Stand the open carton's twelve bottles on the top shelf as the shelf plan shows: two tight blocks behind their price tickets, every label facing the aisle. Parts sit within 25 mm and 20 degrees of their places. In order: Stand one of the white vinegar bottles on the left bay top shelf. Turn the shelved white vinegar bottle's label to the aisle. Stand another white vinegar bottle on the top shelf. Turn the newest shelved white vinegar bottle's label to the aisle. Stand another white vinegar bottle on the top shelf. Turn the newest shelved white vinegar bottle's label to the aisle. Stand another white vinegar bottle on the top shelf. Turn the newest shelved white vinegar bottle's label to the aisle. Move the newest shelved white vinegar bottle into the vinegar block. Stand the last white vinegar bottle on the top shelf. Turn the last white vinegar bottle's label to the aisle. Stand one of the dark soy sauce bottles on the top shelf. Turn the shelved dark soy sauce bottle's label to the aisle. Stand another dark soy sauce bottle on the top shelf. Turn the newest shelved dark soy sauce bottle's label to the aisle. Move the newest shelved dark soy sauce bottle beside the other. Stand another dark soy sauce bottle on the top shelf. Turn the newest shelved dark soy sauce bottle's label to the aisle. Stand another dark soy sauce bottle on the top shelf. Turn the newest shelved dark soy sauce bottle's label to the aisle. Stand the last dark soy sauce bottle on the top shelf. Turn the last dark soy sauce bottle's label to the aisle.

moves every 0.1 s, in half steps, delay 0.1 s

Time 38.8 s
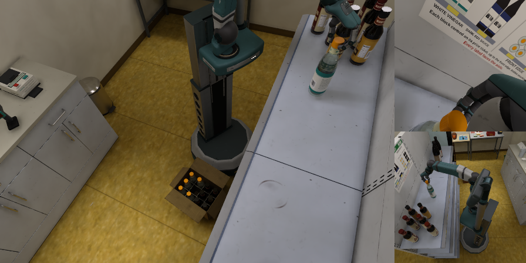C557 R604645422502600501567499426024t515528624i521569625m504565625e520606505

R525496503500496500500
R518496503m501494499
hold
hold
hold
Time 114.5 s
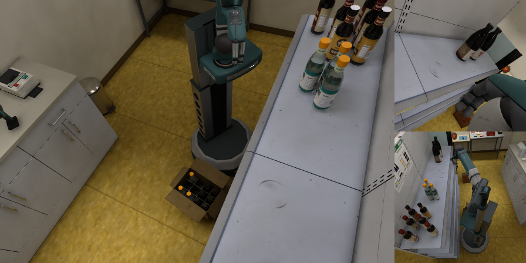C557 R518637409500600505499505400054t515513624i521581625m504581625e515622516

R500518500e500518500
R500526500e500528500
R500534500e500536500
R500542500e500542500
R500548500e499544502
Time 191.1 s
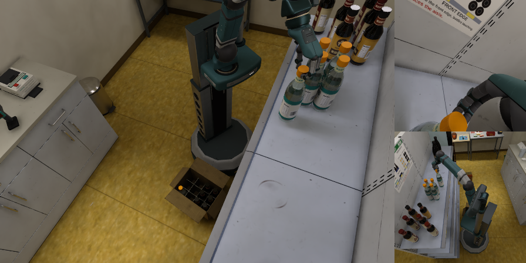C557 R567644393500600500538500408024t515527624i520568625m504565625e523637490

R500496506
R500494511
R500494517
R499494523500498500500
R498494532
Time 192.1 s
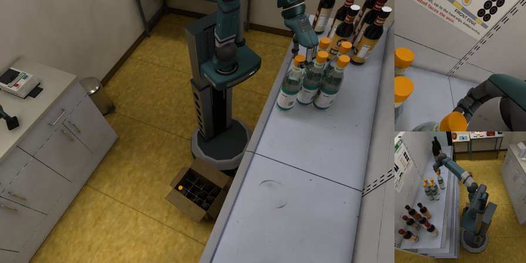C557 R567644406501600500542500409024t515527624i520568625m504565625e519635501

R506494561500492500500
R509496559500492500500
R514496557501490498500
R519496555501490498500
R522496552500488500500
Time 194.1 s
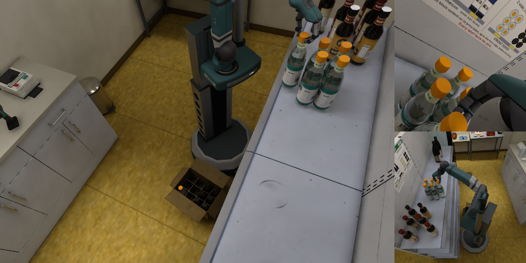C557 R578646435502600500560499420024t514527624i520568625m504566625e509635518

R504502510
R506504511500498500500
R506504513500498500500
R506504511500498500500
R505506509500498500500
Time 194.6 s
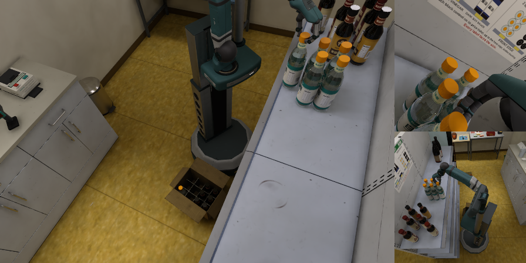C557 R580648438502600501561500421024t514527624i520568625m504566625e507635519

R502508505
R500508504
R499504502
R499500502500500500500
hold
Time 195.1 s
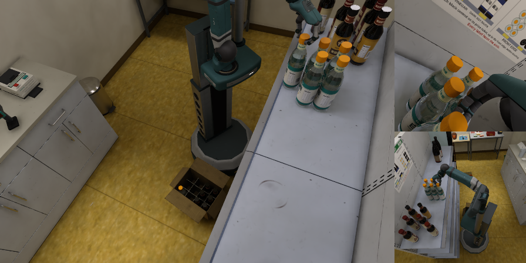C557 R580650438502600501562500422024t514528624i520568625m504566625e506635520

R500500500
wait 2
R500494500
hold
Rt504529489
R497496501
R497500501t503527490i500480493m500492497
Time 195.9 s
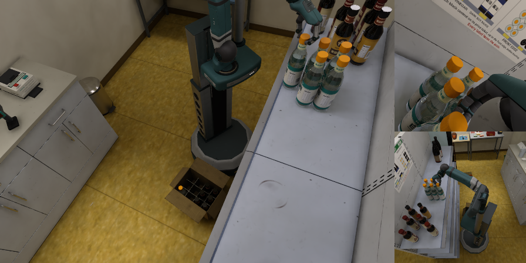C557 R580650438502600501562500422024t515527624i520568625m504566625e506636520

R500502500t501513497i500491498m500497499
R500504500t500499500i499500500m500501500
Rt500497500i499503500m500503500
Rt500496500i499504500m500505500
R498500499t500488500i500511500m500512501
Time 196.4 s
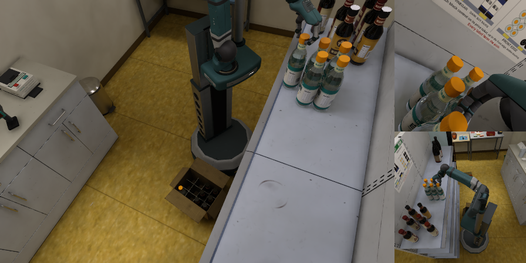C557 R580651438502600501562500422029t515525624i520571625m504568625e506636520

R498490499t500490500i501511500m500509501
R500472500t500494500i501504500
R499454497t500499500m500501500
R485452483502506501500
R464458466502514501500
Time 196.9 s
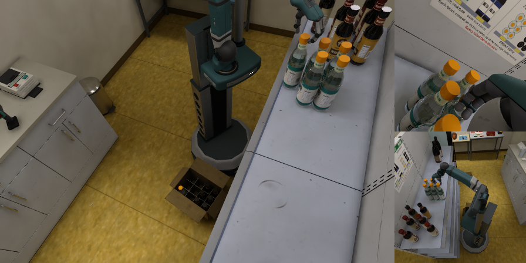C557 R580644438502600501562500421048t515515624i521579625m504578626e509635517

R436474444502524501500i500499500
R407488426501532503500
R385498420501538503500
R373500424501540503500
R365500433501540503500
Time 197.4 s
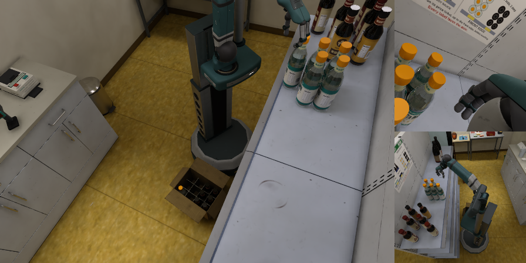C557 R559639422501600503539502408047t515515624i521578625m504578626e513635514

R360500442502538505500
R356500451502538505500
R356500462501538503500
R376500476501532503500
R406500488501522503500
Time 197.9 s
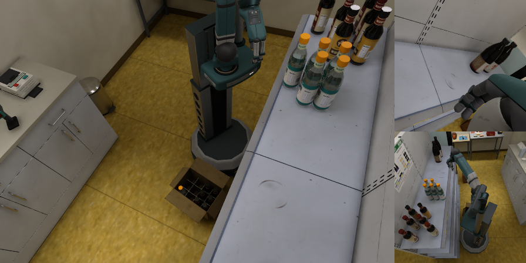C557 R526639410501600505505505400047t515515624i521578625m504578626e515634511

R442502494501512503500
R471502497
R487500499499502502500
hold
hold
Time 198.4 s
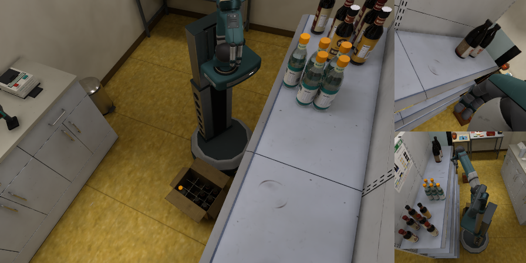C557 R516639409500600505497505400047t515515624i521578625m504578626e515634510

hold
hold
R499506502
R499514502e499514502
R500522500e501526498
R501530498e500534496
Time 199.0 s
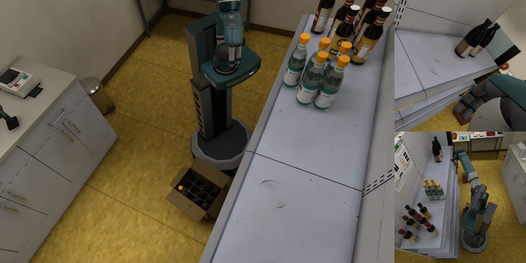C557 R516641410500600505497505400047t515515624i521578625m504578626e515637510

R501538498e500538500
R500546500e501542503
R499552502e500544506
R500552500e500544506
R500546500e499542502
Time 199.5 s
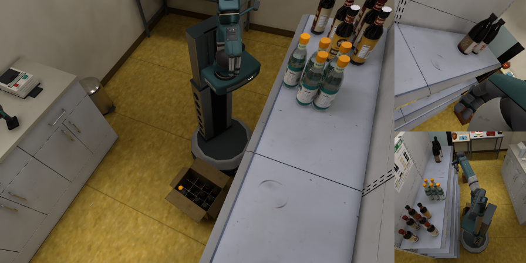C557 R516653409500600505497505400047t515515624i521578625m504578626e515648511

R500542500e500542500
R500542500e500542500
R500542500e500542500
R500540500e501542498
R500542500e500542500
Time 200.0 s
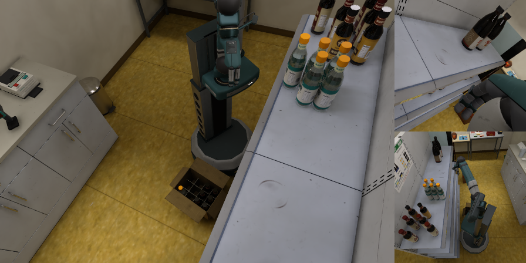C557 R516665409500600505497505400047t515515624i521578625m504578626e515659511

R500542500e500542500
R500540500e501542498
R500542500e500542500
R500542500e500542500
R500540500e500542500
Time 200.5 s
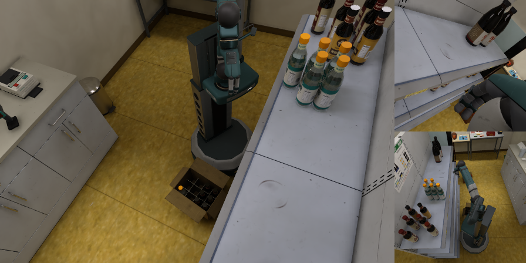C557 R516676409500600505497505400047t515515624i521578625m504578626e515670511

R500542500e500542500
R500542500e500542500
R500540500e501542498
R500540500e501542498
R500544500e500542500
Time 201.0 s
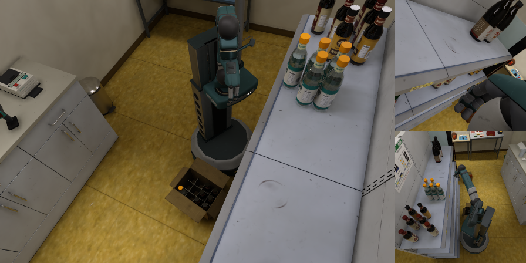C557 R516686409500600505497505400047t515515624i521578625m504578626e515681511

R500544500e500542500
R500542500e500542500
R500540500e501542498
R500542500e500542500
R500542500e500542500
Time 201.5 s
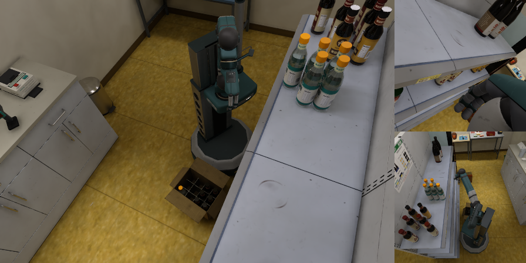C557 R516697409500600505497505400047t515515624i521578625m504578626e515690511

R500540500e501542498
R500540500e501542498
R500542500e500542500
R500540500e501542498
R500532500e500542494
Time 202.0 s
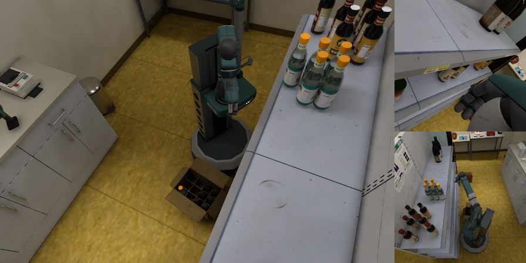C557 R516709410500600505497505400047t515515624i521578625m504578626e515703511

R500522500e499534491
R500514500e500520496
hold
hold
R498504499t500501500i500499500m500498500
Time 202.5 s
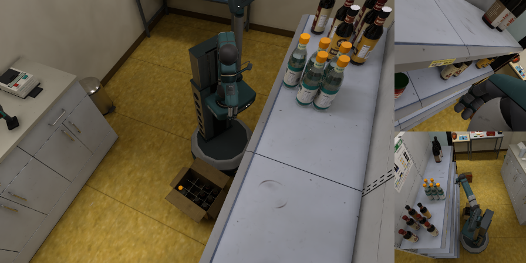C557 R516713410500600505497505400047t515515624i521578625m504578626e515708510

R493520497500502500500t500504500i500498500
R485544494500504500500t501509499i500494499m500497499
R472578489500508500500t500503500i500498500
R459608484498510499500t500499500i500501500m500501500
R449628482497512501500m500501500
